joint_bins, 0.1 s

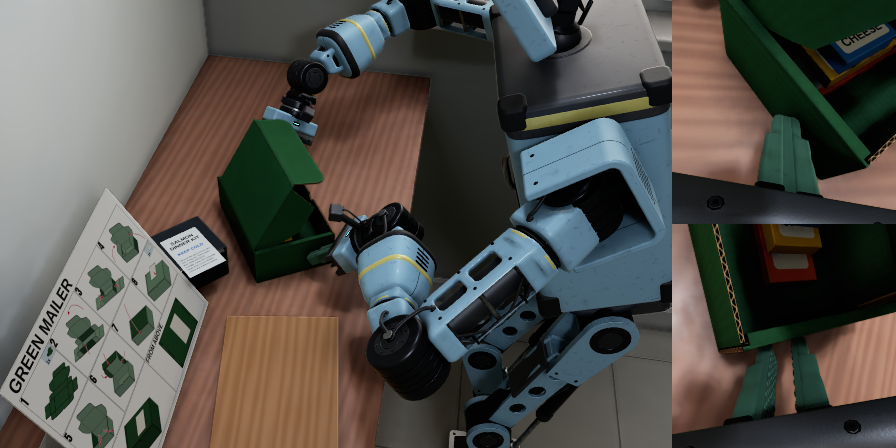R joints 94 48 -97 89 104 -36 -95, 567 -177 893, 28 59 -76, 74 37 56, 14. L joints 73 37 -92 126 5 -75 80, 447 74 884, 73 -23 -65, -30 -95 0, 0. Torso joints 472. Base. Camera 314 1189 1982, 6 -74 -67, -100 -10 2

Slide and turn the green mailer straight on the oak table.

130 137 123 141 113 135 149 33 130 129 127 127 130 138 122 0 128 128 128 128
